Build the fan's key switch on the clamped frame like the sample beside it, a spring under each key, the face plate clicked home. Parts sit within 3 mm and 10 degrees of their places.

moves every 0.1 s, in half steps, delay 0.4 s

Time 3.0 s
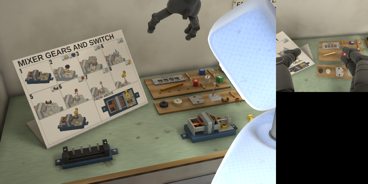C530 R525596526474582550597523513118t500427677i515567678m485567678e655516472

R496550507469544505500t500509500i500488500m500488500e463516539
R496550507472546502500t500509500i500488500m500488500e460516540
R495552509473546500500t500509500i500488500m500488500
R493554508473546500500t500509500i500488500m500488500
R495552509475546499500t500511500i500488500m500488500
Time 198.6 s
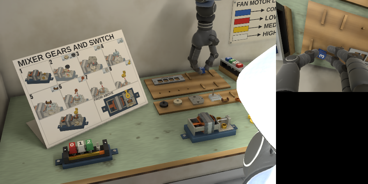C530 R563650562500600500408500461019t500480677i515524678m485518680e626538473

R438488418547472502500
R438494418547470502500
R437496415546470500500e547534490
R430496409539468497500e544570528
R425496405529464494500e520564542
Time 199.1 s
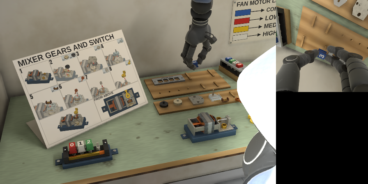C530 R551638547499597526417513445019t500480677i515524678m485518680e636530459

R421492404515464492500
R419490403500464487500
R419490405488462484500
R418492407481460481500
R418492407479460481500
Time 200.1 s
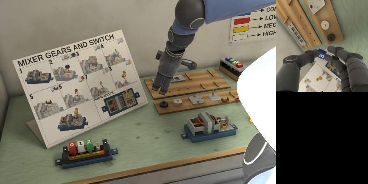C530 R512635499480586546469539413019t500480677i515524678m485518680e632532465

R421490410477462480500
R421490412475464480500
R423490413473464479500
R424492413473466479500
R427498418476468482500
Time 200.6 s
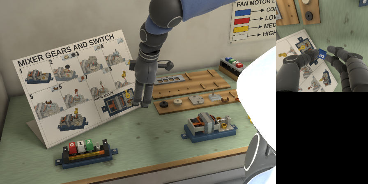C530 R491633474481594527508529405019t500480677i515524678m485518680e610521467

R434504425481472486500
R446516437487478489500e412506514
R459526451492482493500e427538544
R474532471494488498500e451560562
R488532486e473560561
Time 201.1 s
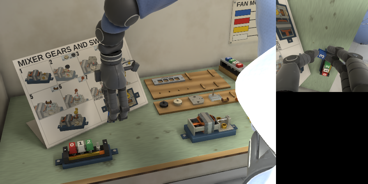C530 R471632451495600504542506409019t500480677i515524678m485518680e580511465

R498520493497498501500e487542540
Re496520520
hold
hold
R500504500496500499500
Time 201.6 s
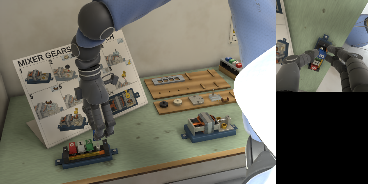C530 R462640441501600498554497416019t500480677i515524678m485518680e562518473

R497510501492500498500
R497512501
R501508498
R503506497
R501506496
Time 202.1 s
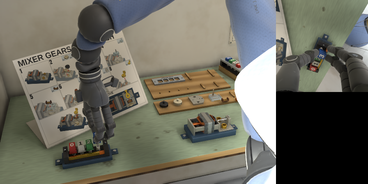C530 R462641440501600496555496416019t500480677i515524678m485518680e561521475

R501508498
R501510498
R501508498
R501506498
R501504498
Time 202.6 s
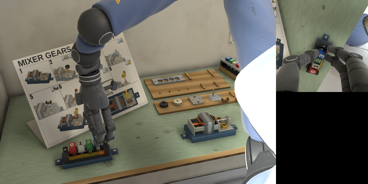C530 R461644440502600494555494416019t500480677i515524678m485518680e560523477

hold
hold
Rt500499500m500498499
Rt500499500m500499500
Rt500499500i500502500m500501500
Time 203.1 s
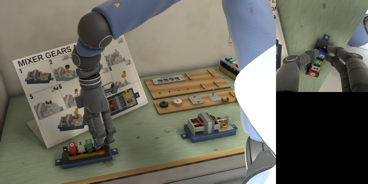C530 R461646441502600494555494416018t500480676i515524678m485519680e559523478

Rt500498500i500503500m500502500
Rt500497500i500504500m500503500
R503496497t500497500i500501500
Ri500498500m500504499
R501494498t500498500i500496500
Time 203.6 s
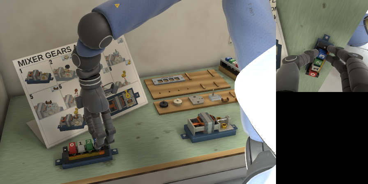C530 R461647441502600494555494416022t500478677i515525678m485521680e559524478

R501484498t500499500i500497500m500502499
R501472498m500500499
R501462496
R501462496
R501476498
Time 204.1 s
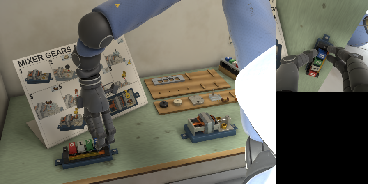C530 R461646441502600494555494416027t500475677i515524678m485525679e560523477

R501490498
hold
hold
Rt500496501i500504501m500503501
Rt500481506i500519506m500519505
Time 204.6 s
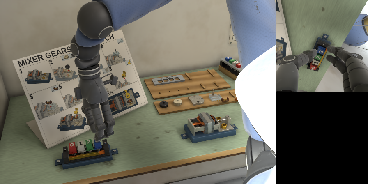C530 R461639440502600494555494416027t500475677i515524678m485524678e562520475

Rt500457506i500537505m500539505
Rt500446500i500555500m500556499
Rt500456495i500549495m500544496
Rt500475494m500530494
Rt500486495
hold
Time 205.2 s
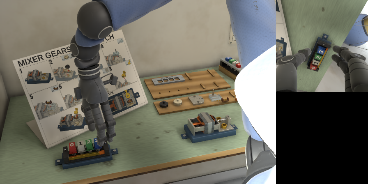C530 R462639440502600494555494416082t500445684i515550684m485551684e562520475

Rt500496499
Rt500499500
R501486498t500514501i500492500m500492500
R501464498t500513501i500488500m500488500
R508452507501510503500t500511500i500489500m500489500
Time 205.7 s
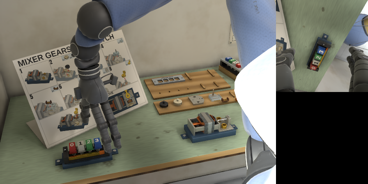C530 R462639440502600494555494416152t500408676i515590678m485590678e562520475

R519454519503524503500t500507499i500490499m500490499
R532464533506538506500t500506499i500490499m500489499
R539476542512546510500t500506500i500490500m500489500
R543488543515550513500t500506500i500488500m500488500e574534523
R543494543515552517500t500507500i500495500m500494500
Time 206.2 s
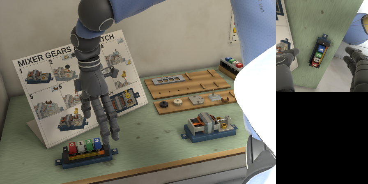C530 R463632442501600494550495414134t500421677i515578679m485578678e566519474

R541500542517554520500t500508500i500496500m500495500
R541502542516554522500t500508500i500497500e571518501
R540502540514552521500t500504501i500492500m500492500e569504486
R540502540510552520500t500499500i500498500m500499500e564508489
R540504540507554519500t500502500i500497500m500497500e558500481
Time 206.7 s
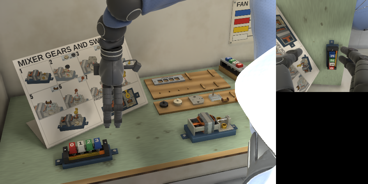C530 R472629454488599507508508401109t500431677i515563678m485562678e585525478

R539504544503554518500t500502499i500502500m500503500e553502483
R539502542499556516500
R539504542495556515500e543510490
R539504544495556515500e541492475
R537500541495554515500e541502483
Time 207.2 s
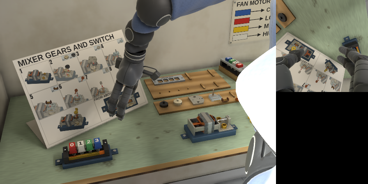C530 R483630467477594525452512413099t500437677i515559678m485558678e605528475

R537500541495554517500
R537504543497554518500
R537504541497554518500e534520498
R536502539498554518500e532486470
R538502539498554520500e534484467
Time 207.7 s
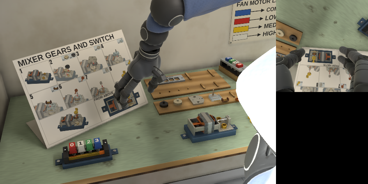C530 R492632478477592531418499443099t500438676i515560678m485560678e614528471

R539500542500554521500
R539504544497554522500
R537504543497554522500
R537502543495552522500
R539502542492552518500
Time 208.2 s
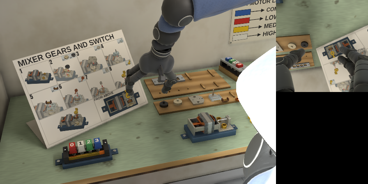C530 R502633490478590538402480491100t500438676i515560678m485560678e624529467

R539502544485552514500
R536502545476550509500
R534502546471550506500e497500501
R532504546468548502500e479468485
R529504547466546500500e468468494
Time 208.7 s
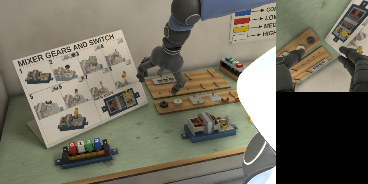C530 R512635503482589542415464539100t500438676i515560678m485560678e632535467

R527504548467546498500e465490516
R525510554468546496500
R524514558468548496500e453510538
R520516563476544497500e443488522
R514520567489534496500e448488519
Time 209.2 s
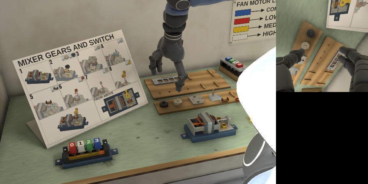C530 R521637515493598521444479580100t500438676i515560678m485560678e630532465

R510522568497520497500e458506527
R502524566500508500500e469522532
R499524556502502501500e474522530
R495518542
R495510523
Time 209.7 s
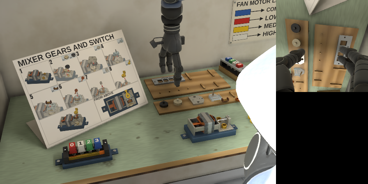C530 R526642532500600499478501598100t500438676i515560678m485560678e617530472

R498502508
hold
hold
hold
R500504506
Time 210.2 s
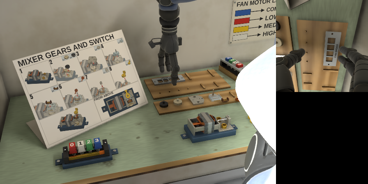C530 R525648544500600499480501598100t500438676i515560678m485560678e610534478

R500512513502500501500
R500516513
R500516508
R499516502
R501516498
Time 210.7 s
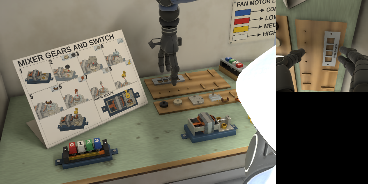C530 R525649546500600500480500598100t500438676i515560678m485560678e610535479

R501512498
R501506498
R502502494
R503498490
R502496486
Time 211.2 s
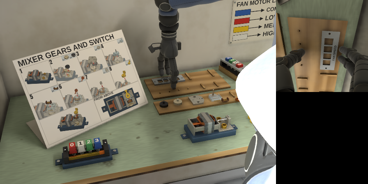C530 R525654547500600500480500598100t500438676i515560678m485560678e610537481

R503496482
R505496478
R505496478
R503496482
R505498485
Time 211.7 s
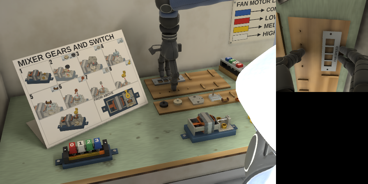C530 R525655545500600501480499598100t500438676i515560678m485560678e611538481

R504498489
hold
R501494498
R500490500
R499484502
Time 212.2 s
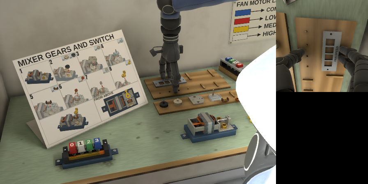C530 R526655541500600501480499598100t500438676i515560678m485561678e614538480

R499480502
R500484500
Re492496500
hold
hold
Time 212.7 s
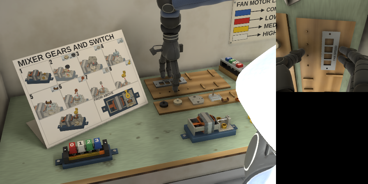C530 R526653541500600501480499598100t500438676i515560678m485561678e613537479

hold
hold
R503496499
hold
R503496499
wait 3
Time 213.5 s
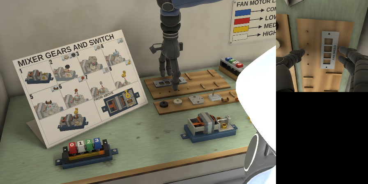C530 R526652541500600500480499598100t500438676i515560678m485561678e613536478

Rt500509500i500492500m500491500
Rt500512500i500488500m500488500
R502496501t500511500i500488500m500488500
R501496503t500506500i500488493m500488493
R501496504500498500500t500508494i500488488m500488488
R500496506t500511487i500488484m500488484
R500496506t500512484i500496492m500496492
R500498506t500504492i500498494m500498494
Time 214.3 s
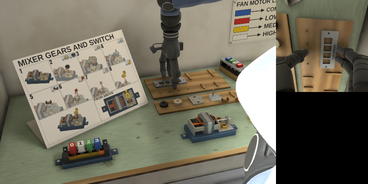C530 R526652542500600501480499598077t500449676i515549678m485549678e613536478

R500498506t500500498
R500496506500498500500t500499500i500499498m500499498
R500496506t500501498
R500496506t500501501i500498499m500498499
R500496506t500500501i500499500m500499500
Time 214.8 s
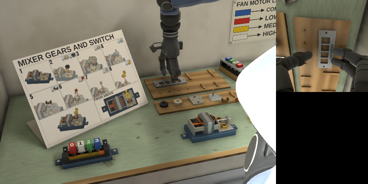C530 R526652544500600500479500598051t500462662i515536662m485536662e611536479

R501496504t500501498i500501500m500500501
R501496504i500501500
R501496504m500501500
hold
R501496498500498500500
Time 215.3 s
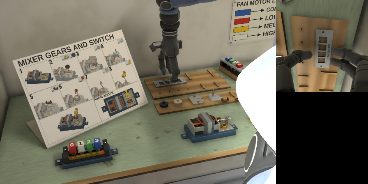C530 R525652547500600500478500598049t500462662i515534661m485534660e610536480

R501496498
hold
hold
hold
R501504496
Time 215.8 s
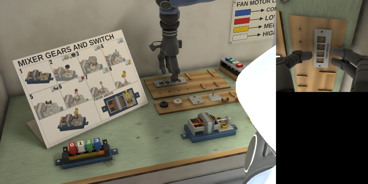C530 R525652548500600500477500597049t500463659i515535661m485535661e609536480

R501510496502502501500
R501516498
R501518498
R503518499
R503516499
R501510498
R501506498
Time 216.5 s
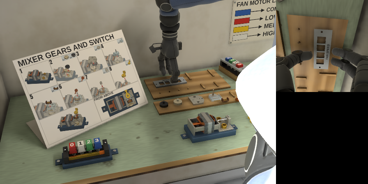C530 R525655547500600501478499598049t500463659i515535661m485535661e610538481

hold
hold
hold
Rt500505499i500495499m500495499
hold
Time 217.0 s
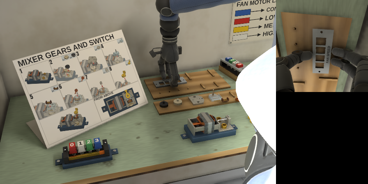C530 R525659548500600501478499598049t500463659i515535661m485535661e610540483

hold
Ri500499500m500499500
Rt500505498i500498499m500498499
hold
hold
Ri500497499m500497499
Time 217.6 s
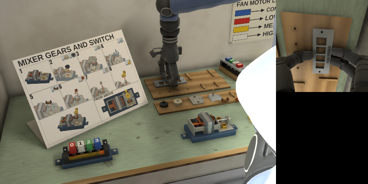C530 R525659548500600501478499598043t500466659i515532660m485532660e610540482

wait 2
R502478494
R502456488
R506440468e505470477
R510436447500498500500t500506498i500496499m500496499
R504440426502488501500
R495448415508476500500
R482464417518464502500t500507497i500494498m500495498
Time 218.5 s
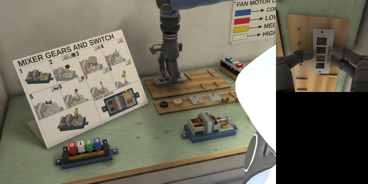C530 R526654546500600501478499598043t500467659i515533660m485533660e611538481

R471476424526458504500e542482461
R467484431532456504500t500508497m500494498
R467488437536458505500
R467490439539458504500t500509497i500493498m500493498e548534500
R466492441537458501500e540542513
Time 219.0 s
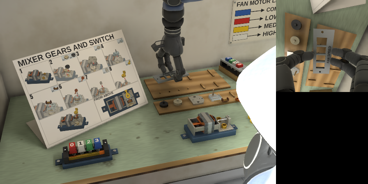C530 R523641525497599514455486588043t500467659i515533660m485533660e622528467

R462494442532456498500t500510496i500492497m500492497e517518507
R457492438527454494500
R455490438521450488500
R454492439512448483500t500511496i500490497m500490497
R455494442505450478500
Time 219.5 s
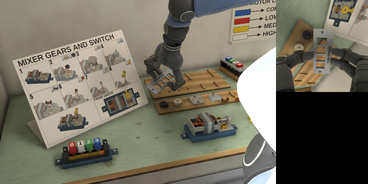C530 R514639510484589543426460555043t500467659i515533660m485533660e630530464

R455494444499450477500t500512495i500490496
R453492443498448479500
R453492443500448481500t500514494i500489496m500489496e467488506
R455494444500448481500
R455494444502448480500
